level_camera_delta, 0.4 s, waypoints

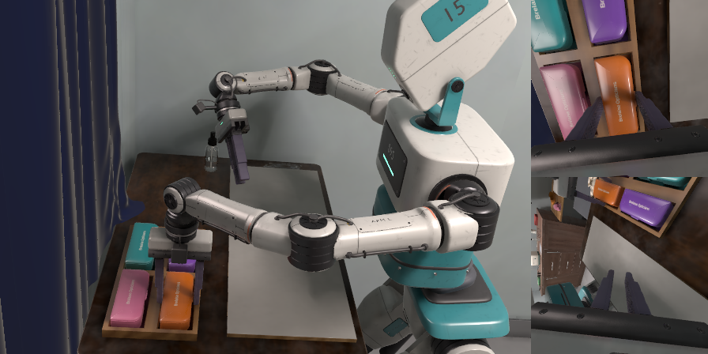R 15 778 1406, 28 70 -65, -27 71 65, 24. L -104 904 1071, 0 100 0, 100 0 5, 68. Base. Camera 940, 5 48 88, 100 -10 0

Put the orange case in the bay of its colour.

R500500500500500500500 L500500500500500500518 B499500500
